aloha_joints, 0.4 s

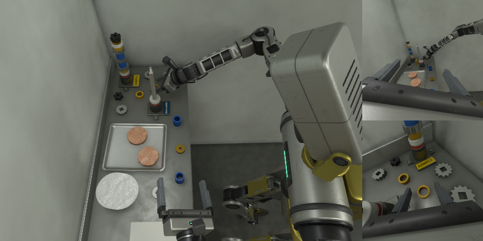R joints 66 77 -88 97 -147 32 65, 546 -455 32, 76 -13 -64, -17 -99 0, 58. L joints 19 37 -7 132 -81 57 -53, 370 68 264, 25 -97 -7, -89 -20 -41, 110. Torso joints 375. Base. Camera 344 304 930, 6 -54 -84, -99 -11 0
[0.330, 0.647, -0.127, 2.307, -1.415, 0.990, -0.933, 1.00, 1.144, 1.336, -1.541, 1.685, -2.565, 0.565, 1.129, 0.53, 0.375, 0.000, 0.000, 0.000]

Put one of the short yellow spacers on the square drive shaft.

[0.331, 0.646, -0.128, 2.307, -1.415, 0.990, -0.933, 1.00, 1.177, 1.311, -1.617, 1.654, -2.621, 0.536, 1.198, 0.53, 0.374, 0.000, 0.000, 0.000]
